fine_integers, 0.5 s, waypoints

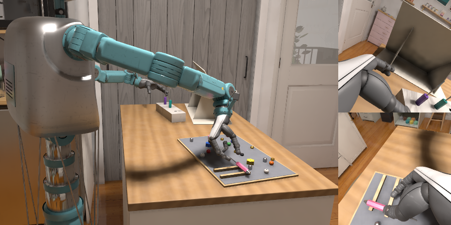R 381 -611 58, 16 -70 -69, -84 27 -47, 12, tips 15 28 124, 15 66 125, 7 44 74. L 635 193 95, -8 -92 -37, -99 4 12, 96, tips 15 12 123, 21 -106 124, 4 -106 125. Base. Camera -360 -1256 463, 57 77 -27, 81 -59 2
38147,-61149,5843,13818,-23004,10880,1177,1516,2811,12444,1532,6619,12515,654,4357,7375,63495,19332,9453,14845,-14259,8710,9600,1516,1198,12310,2120,-10565,12424,410,-10618,12530,0,0,0

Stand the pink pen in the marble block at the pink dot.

38551,-63925,3761,13807,-23030,10887,1186,1502,2820,12443,1483,6670,12525,648,4362,7337,63502,19347,9437,14847,-14261,8706,9600,1513,1192,12311,2122,-10561,12426,410,-10614,12531,-25,-10,1
